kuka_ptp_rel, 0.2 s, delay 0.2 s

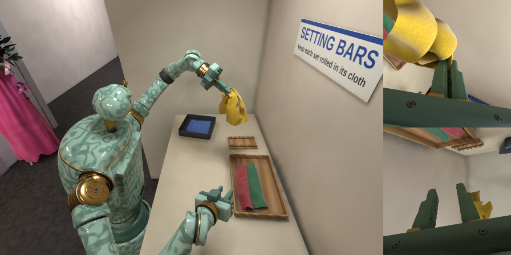R joints 56 51 -20 113 115 -71 -10, 562 -187 213, 47 81 -35, -88 45 -16, 29. L joints 145 45 -91 94 -102 75 89, 594 159 437, 73 -41 -54, 41 -37 83, 3. Torso joints 226. Base. Camera 496 -610 786, -7 82 -57, 100 5 -5

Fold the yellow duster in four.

R: PTP_REL {A1 -0.10, A2 -0.03, A3 -0.01, A4 0.00, A5 -0.06, A6 0.04, A7 -0.06}
L: PTP_REL {A1 0.23, A2 -4.66, A3 -0.19, A4 -1.41, A5 1.07, A6 -2.17, A7 1.32}
L: GRIP(0.6)
